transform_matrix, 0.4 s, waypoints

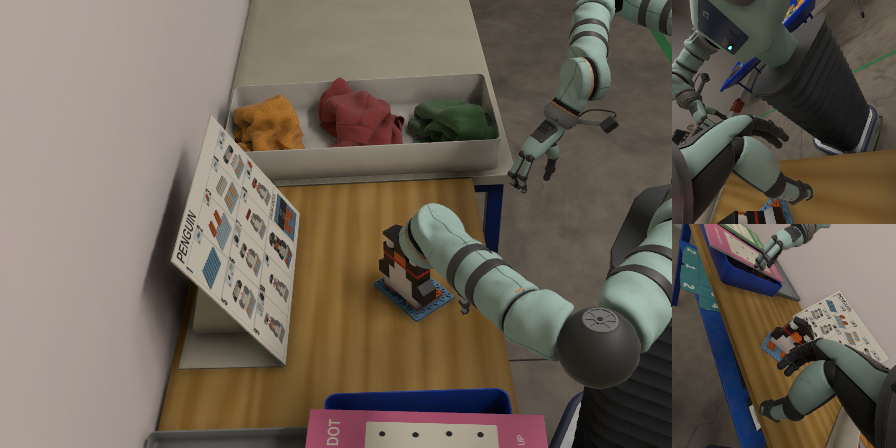R 343 24 185, 0 0 -100, 54 84 0, 45, tips 12 10 104, 20 68 105, 5 68 105. L 314 338 181, 0 -1 -100, 42 91 -1, 60, tips 12 -3 105, 20 -75 105, 5 -75 105. Base. Camera 22 1171 1083, 42 -63 -65, -86 -51 -7
right matrix: -0.842 0.540 0.004 0.343 0.540 0.842 -0.001 0.024 -0.003 0.001 -1.000 0.185; gripper: 0.045; thumb: 0.012 0.010 0.104; index: 0.020 0.068 0.105; middle: 0.005 0.068 0.105
left matrix: -0.910 0.415 0.002 0.314 0.415 0.910 -0.007 0.338 -0.005 -0.005 -1.000 0.181; gripper: 0.060; thumb: 0.012 -0.003 0.105; index: 0.020 -0.075 0.105; middle: 0.005 -0.075 0.105
base: 0.000 0.000 0.000

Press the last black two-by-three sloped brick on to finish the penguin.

right matrix: -0.841 0.541 0.003 0.345 0.541 0.841 0.000 0.023 -0.003 0.002 -1.000 0.185; thumb: 0.013 0.010 0.104
left matrix: -0.909 0.417 -0.004 0.310 0.417 0.909 -0.005 0.341 0.002 -0.006 -1.000 0.179; gripper: 0.061; thumb: 0.013 -0.003 0.105
